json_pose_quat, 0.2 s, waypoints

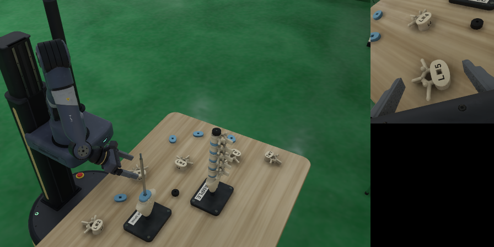R 434 -31 58, 54 57 -62, 75 -66 4, 98. Base. Camera 1138 -767 1089, -41 66 -63, 85 53 0
{"arm": {"position": [0.434, -0.031, 0.058], "rotation": [0.164, -0.817, -0.376, -0.405], "gripper": 0.098}, "base": [0.000, 0.000, 0.000]}

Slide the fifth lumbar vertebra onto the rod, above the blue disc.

{"arm": {"position": [0.437, -0.019, 0.046], "rotation": [0.170, -0.818, -0.373, -0.404]}}
